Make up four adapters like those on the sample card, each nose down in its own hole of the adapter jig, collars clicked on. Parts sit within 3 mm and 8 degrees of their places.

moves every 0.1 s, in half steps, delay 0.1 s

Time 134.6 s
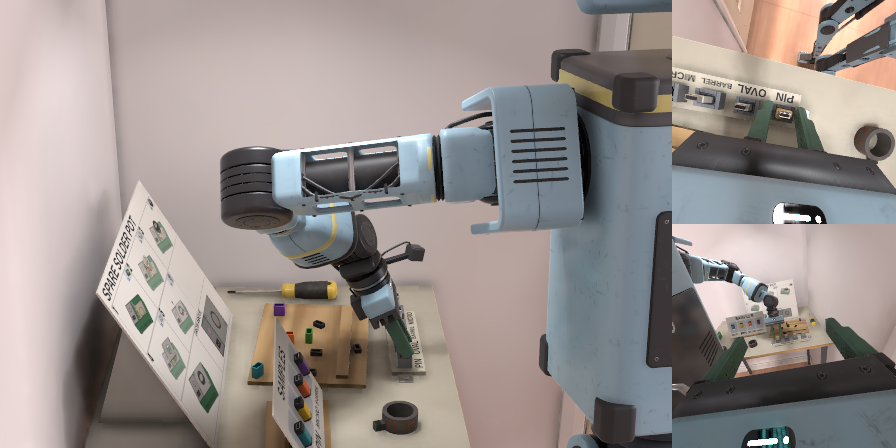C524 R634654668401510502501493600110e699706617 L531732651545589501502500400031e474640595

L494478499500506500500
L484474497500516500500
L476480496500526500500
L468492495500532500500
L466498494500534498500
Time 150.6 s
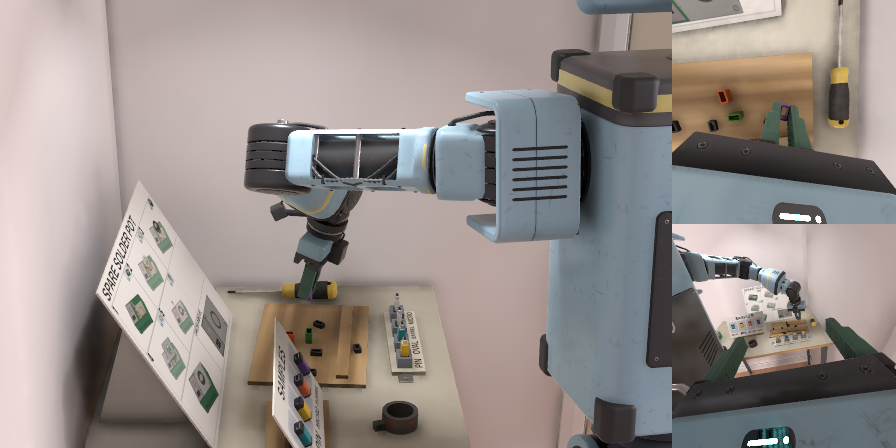C524 R634654668401510502501493600110e699706617 L491727689476596511542500591011e480637618

L543496487498534500500
L540494489500536500500
L542494489500536498500
L543494487500534498500
L541494487500534500500
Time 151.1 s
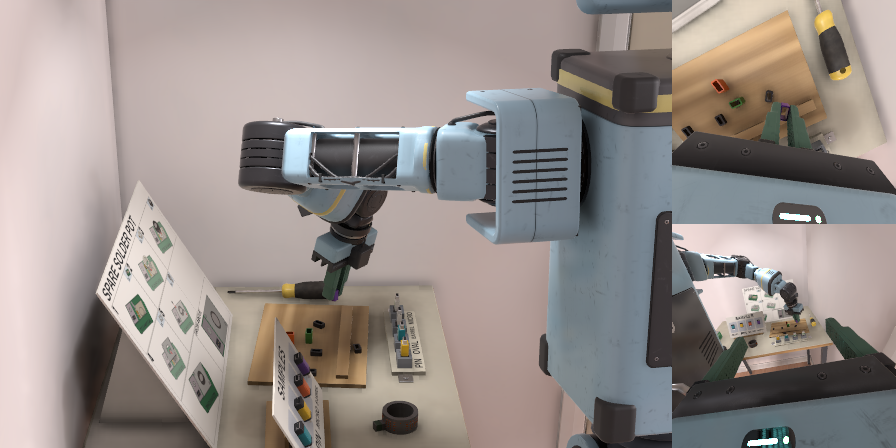C524 R634654668401510502501493600110e699706617 L501725686481596518568500574011e479637615

L541494487498536500500
L543496487498536500500
L543496487500534500500
L543494487500534500500e498492502
L543494487500536498500
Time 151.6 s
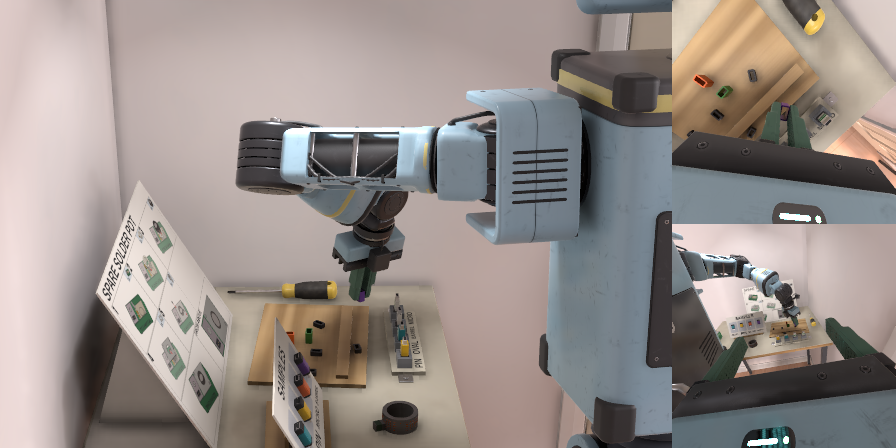C524 R634654668401510502501493600110e699706617 L513724682487597523588500547011e478636614

L542494489500536498500
L540492489500534500500
L540496489500534500500
L536500490500530500500
L528504491498524500500
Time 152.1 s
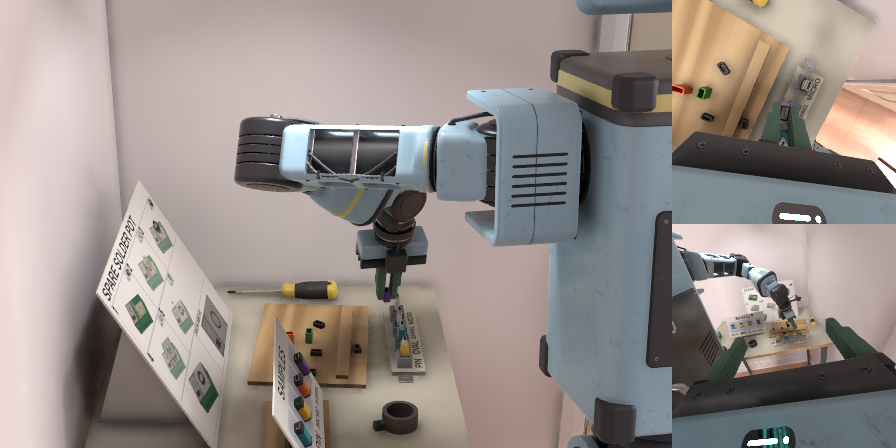C524 R634654668401510502501493600110e700707618 L524722679496597526599500515011e478635614

L519508493498516500500
L511510498500508500500
L504506499
hold
L500500500
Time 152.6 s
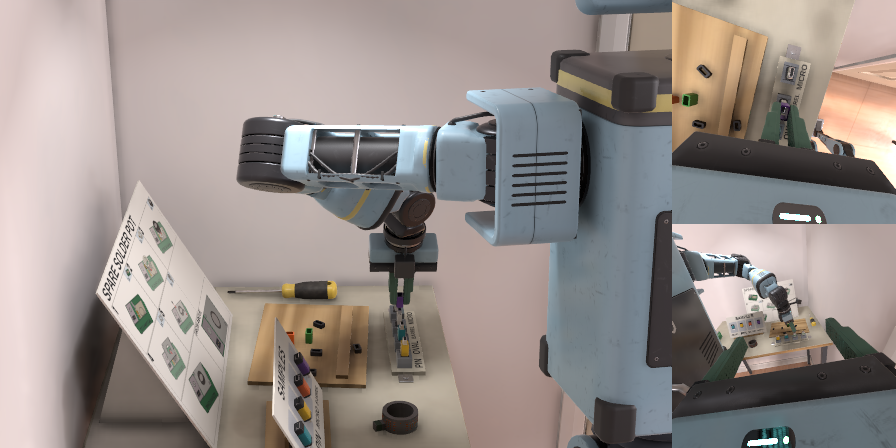C524 R634654668401510502501493600110e700707618 L529724677499597526600500502011e479636616

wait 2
L500504500
L500508500502502498500
L500510500
L498510500
L500510502
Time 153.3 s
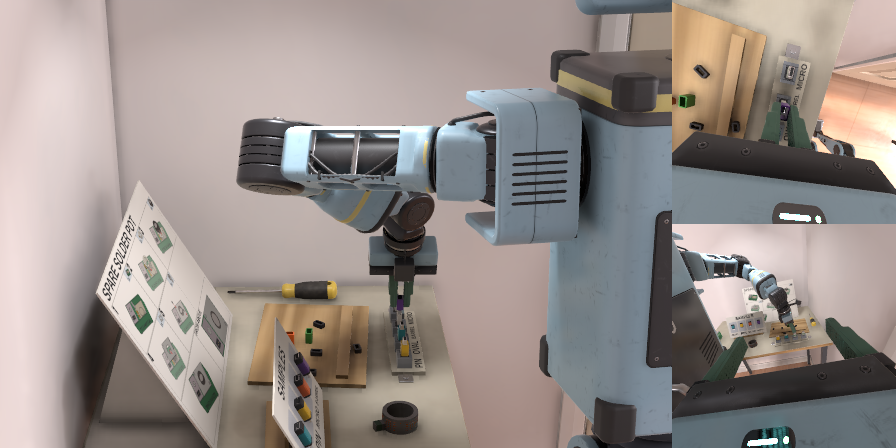C524 R634654668401510502501493600110e699707618 L529725677500596527600500501011e479636616

L500512502
L500512500
L500512498
L500514500
L500518500
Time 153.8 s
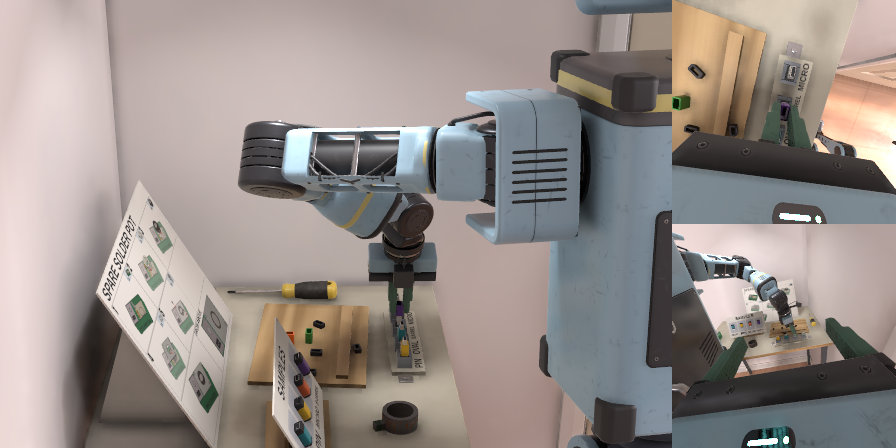C524 R634654668401510502501493600110e699707618 L529728677500596527600500502011e479638616

L500518500
L500514500
L500510500
L500506500
hold
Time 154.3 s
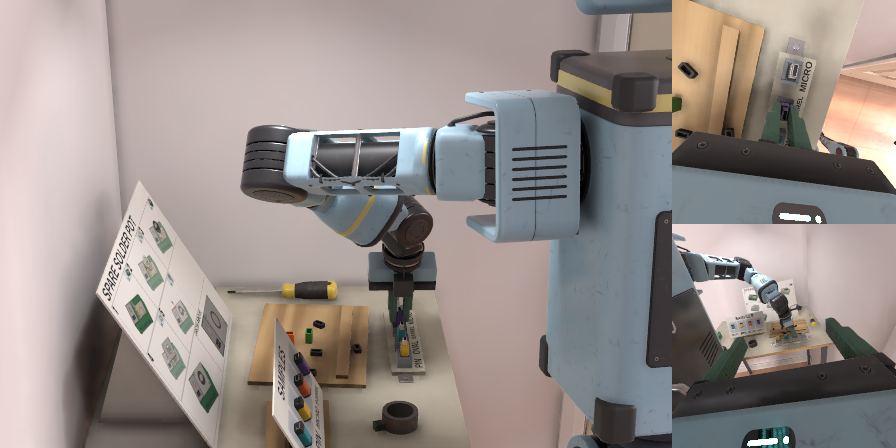C524 R634654668401510502501493600110e699707618 L529732677500596527600499501011e480640617

L500502500
hold
hold
L500502500500500500513
hold
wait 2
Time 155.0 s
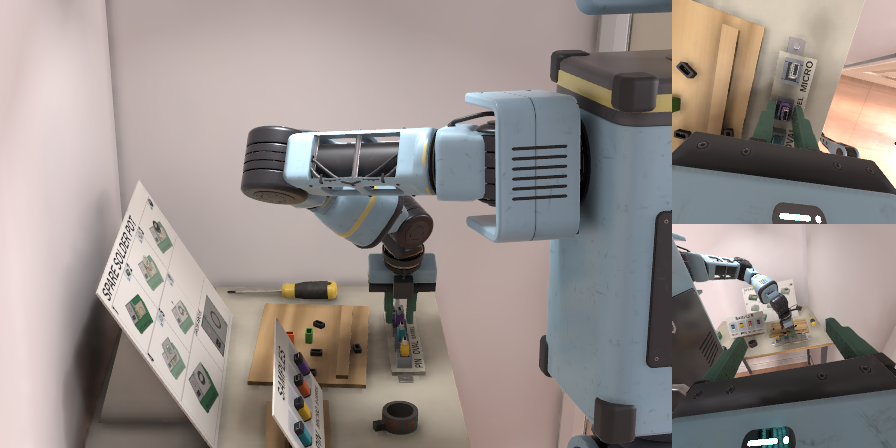C524 R634654668401510502501494600110e700707618 L529733677500596527600500501024e480640617

L500494500
L500484500
L496468499
L488448498
L465444494504498501500
L433460487508498499500e475470431
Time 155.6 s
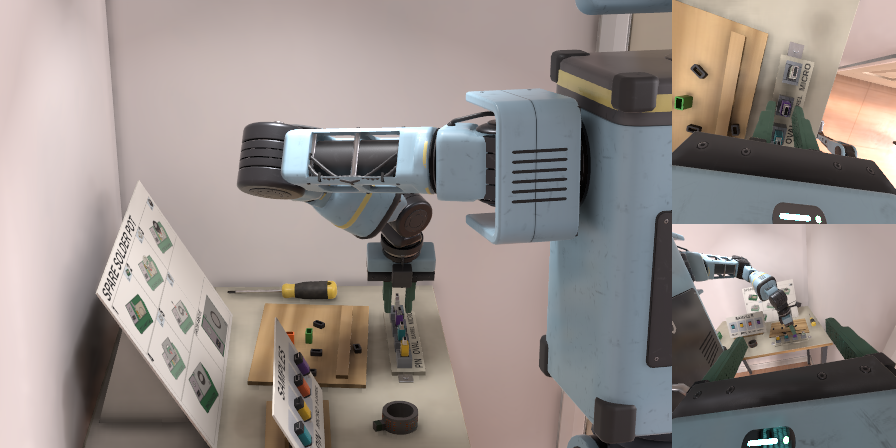C524 R634654668401510502501493600110e699707618 L527724677500596528600500502024e477635611

L412480483510498500500
L403492484512498500500
L402500479512498500503
L402500481514498500500
L402502481514498500500
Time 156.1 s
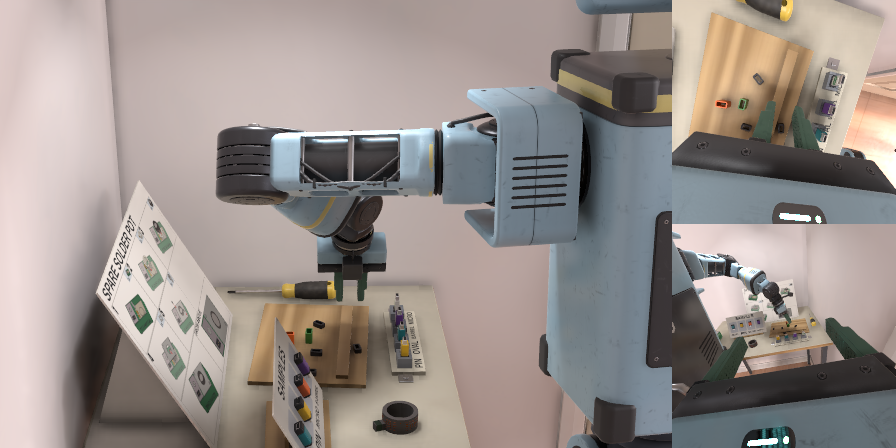C524 R634654668401510502501494600110e699706617 L505720673499593536600499503027e473632593

L402506481512498500500
L419520486510498500500
L449544491508500501500
L475550494504500501500
L490538498
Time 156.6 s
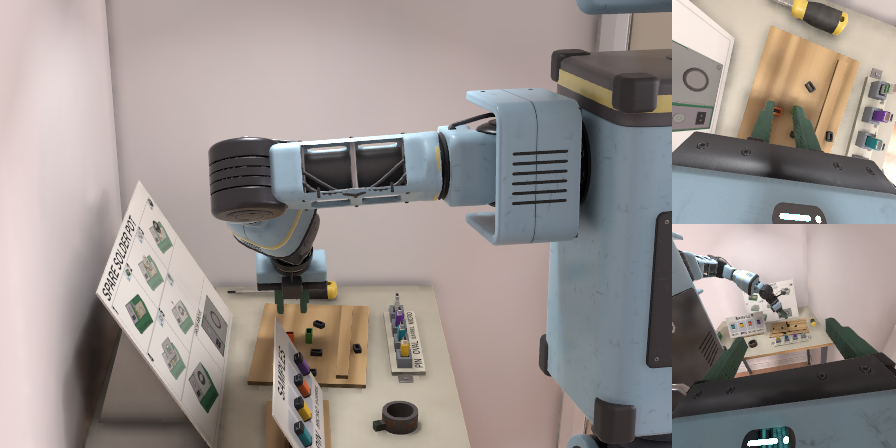C524 R634654668401510502501493600110e699706617 L482725669499589546600499505027e473631581

L498520500
L502508500
hold
hold
hold
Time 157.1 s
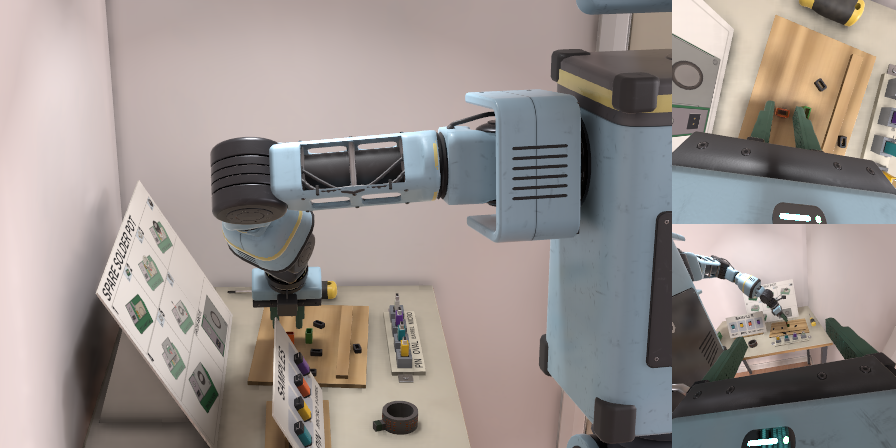C524 R634654668401510502501493600110e699706617 L481730669499588547600499505027e473633584

hold
L500506500502500502500
L502514500
L502520500
L500522500
L500520500
